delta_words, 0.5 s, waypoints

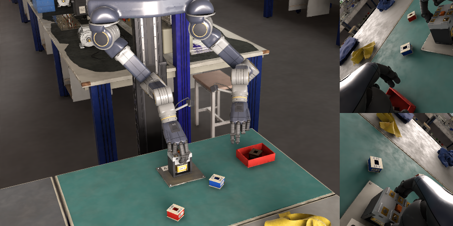R 6 896 1454, -1 100 1, 39 1 -92, 46, tips 15 13 124, 24 74 125, 6 74 125, -10 43 56, -22 42 51. L 228 876 1558, 1 100 0, 13 0 99, 54, tips 15 -12 124, 24 -81 125, 6 -81 125, -10 -40 66, -21 -39 60. Base. Camera 975, -2 44 90, 100 3 0

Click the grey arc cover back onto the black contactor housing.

R up 3 away 1 tipaway 0 open 5t500497500i500504500m500504500r499500501l500500500 L up 1 away 1 tipaway 0 open 1t500500500i500500500m500500500r500500500l501500500 B500500500
